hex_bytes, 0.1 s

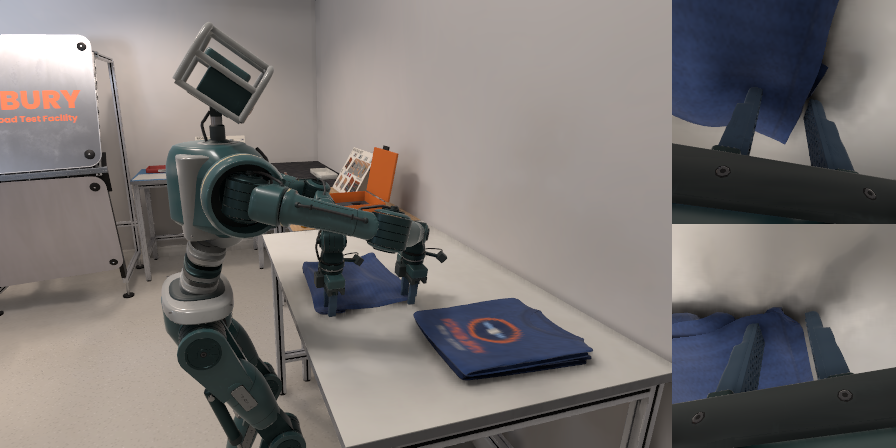R 209 565 1160, -4 99 13, 28 14 -95, 37. L -21 565 1091, -5 99 12, 28 13 -95, 38. Base. Camera 581, 0 28 96, 100 1 0

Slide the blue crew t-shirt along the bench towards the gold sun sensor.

8017F78067ED8017FFAD78007FC7FC8037F9802AB7800800800
